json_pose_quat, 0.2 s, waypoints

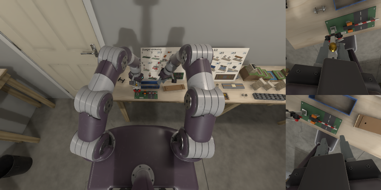R 518 -139 180, 0 24 -97, 51 -83 -21, 33. L 508 47 168, 0 0 -100, -46 -89 0, 26. Base. Head 0 60. Camera 10 -1 871, 49 0 -87, 0 -100 0
{"right": {"position": [0.518, -0.139, 0.180], "rotation": [0.118, -0.957, -0.263, -0.030], "gripper": 0.033}, "left": {"position": [0.508, 0.047, 0.168], "rotation": [0.002, 0.972, -0.236, 0.002], "gripper": 0.026}, "base": [0.000, 0.000, 0.000], "head": [0.001, 1.051]}

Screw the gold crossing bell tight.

{"right": {"position": [0.518, -0.140, 0.180]}, "left": {"rotation": [-0.002, 1.000, 0.002, 0.003]}, "head": [0.003, 1.048]}
